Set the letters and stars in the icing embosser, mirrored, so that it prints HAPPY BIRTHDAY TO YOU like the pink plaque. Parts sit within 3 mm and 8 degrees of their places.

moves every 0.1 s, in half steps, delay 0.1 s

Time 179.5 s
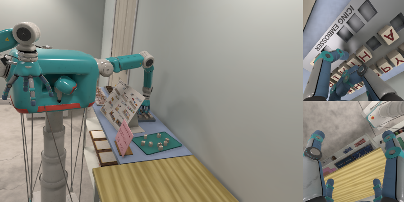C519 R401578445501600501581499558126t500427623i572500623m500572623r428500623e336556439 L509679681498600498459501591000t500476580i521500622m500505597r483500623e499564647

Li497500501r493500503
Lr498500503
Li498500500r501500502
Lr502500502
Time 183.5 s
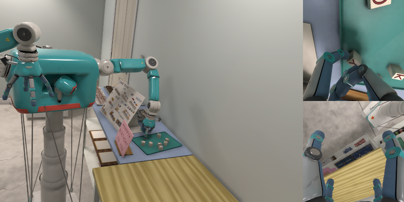C519 R402578445501600501581499558126t500427623i572500623m500572623r428500623e336556439 L516680593490599501599510491000t500476580i519500623m500505597r481500623e506571637

hold
Li494500500r506500500
hold
hold
Li495500499r505500499
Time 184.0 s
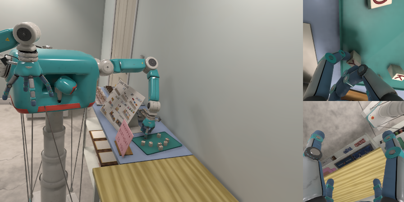C519 R402578445501600501581499558126t500427623i572500623m500572623r428500623e336556439 L516680593490599501599510491000t500476580i517500624m500505597r483500623e506571637

Li492500498r508500499
Li490500497r510500498
Li488500495r512500496
Li486500493r514500494
Li485500492r514500493
hold
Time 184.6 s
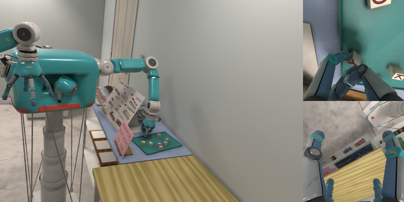C519 R402578445501600501581499558126t500427623i572500623m500572623r428500623e336556439 L516679593490599501599510491000t500476580i515500624m500505596r485500625e506571637

hold
L500480502
L500460502
L500450502
